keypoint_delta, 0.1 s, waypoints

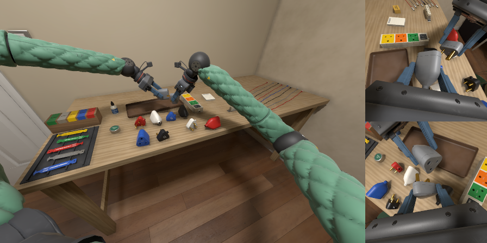R -34 277 601, -49 83 27, 44 -3 90, 50. L -123 281 658, 74 67 7, 4 6 -100, 56. Camera 429, 0 59 81, 100 0 0

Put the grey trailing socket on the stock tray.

R482503554515505483516523461 L502510529512490535479510509
